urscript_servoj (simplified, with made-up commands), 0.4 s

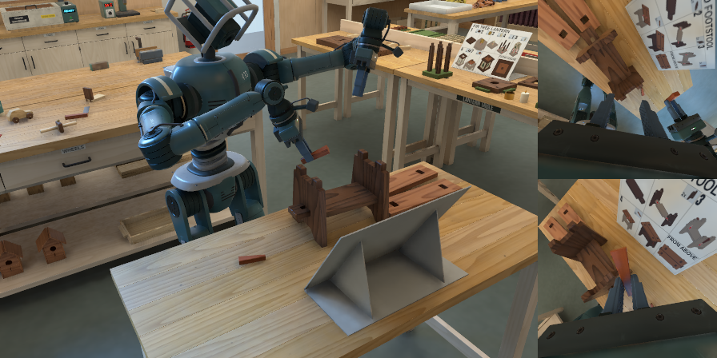R joints 90 33 -72 107 -95 81 -149, 476 -35 1179, 28 38 -88, 69 -72 -9, 14. L joints 102 51 -66 92 114 -105 76, 450 215 1286, 3 -36 -93, 40 -85 34, 45. Torso joints 492. Base. Camera 1246 -897 1726, -65 60 -47, 70 72 -4
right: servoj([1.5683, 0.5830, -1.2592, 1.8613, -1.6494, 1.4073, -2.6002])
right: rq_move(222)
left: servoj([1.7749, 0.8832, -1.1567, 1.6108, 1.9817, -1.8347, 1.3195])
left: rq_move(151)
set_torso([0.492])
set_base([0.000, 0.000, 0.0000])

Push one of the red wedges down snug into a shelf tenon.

right: servoj([1.5106, 0.5657, -1.2230, 1.9736, -1.8385, 1.1856, -2.5642])
right: rq_move(255)
left: servoj([1.6970, 0.8297, -1.0533, 1.5972, 1.9865, -1.7324, 0.8940])
